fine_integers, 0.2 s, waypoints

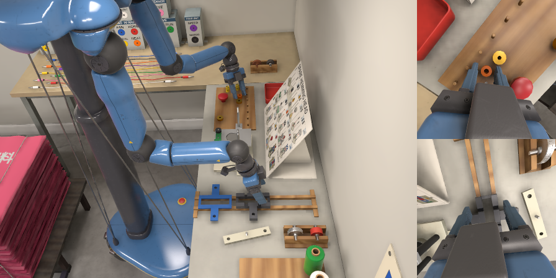R 492 -233 76, 34 0 -94, 0 -100 0, 74. L 413 397 27, 21 -37 -90, -86 -50 0, 38. Base. Camera 453 -1087 1175, -10 71 -69, 99 6 -9
49191,-23267,7560,-30944,-47,-5403,7392,41336,39745,2684,24885,-14288,5554,3842,0,0,0

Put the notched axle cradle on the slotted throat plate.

49190,-23272,7560,-30924,18,-5382,7392,41334,39742,2695,24947,-14182,5558,1242,1,23,1
